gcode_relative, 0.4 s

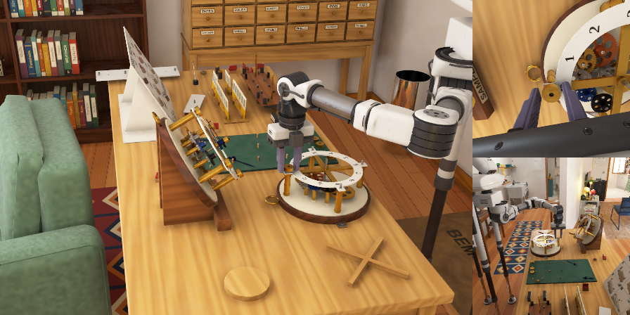R 674 12 110, 0 1 -100, -98 -17 0, 33. Base. Camera 1021 1296 848, -14 -87 -48, -99 15 2

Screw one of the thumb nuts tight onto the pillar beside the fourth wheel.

G91 G1 X0.0 Y-0.2 Z-0.1 A-0.1 B-0.3 C45.4 S33.2
